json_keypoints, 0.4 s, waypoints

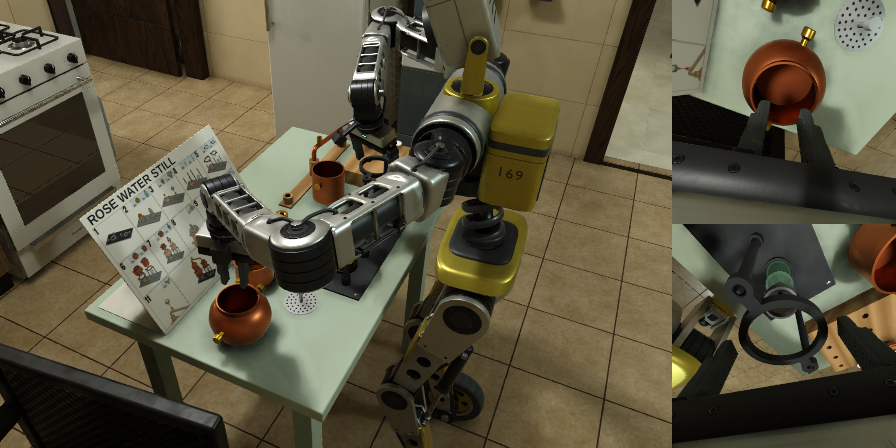R 255 -108 190, -10 -24 -97, 92 -40 0, 108. L 394 344 149, 0 0 -100, -99 -12 0, 30. Base. Camera -114 1033 945, 30 -72 -62, -92 -39 0
{"right": {"points": [267.1, -80.1, 305.6, 195.9, -82.9, 189.7, 313.5, -134.1, 189.7]}, "left": {"points": [394.3, 343.9, 268.5, 369.1, 340.4, 148.6, 418.9, 346.6, 148.4]}, "base": [0.0, 0.0, 0.000]}

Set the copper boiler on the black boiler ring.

{"right": {"points": [267.2, -81.2, 318.1, 196.4, -85.0, 201.9, 314.3, -135.5, 202.5]}, "left": {"points": [394.0, 343.6, 254.7, 340.1, 336.4, 134.8, 447.4, 349.9, 134.5]}, "base": [-0.4, 0.0, 0.000]}
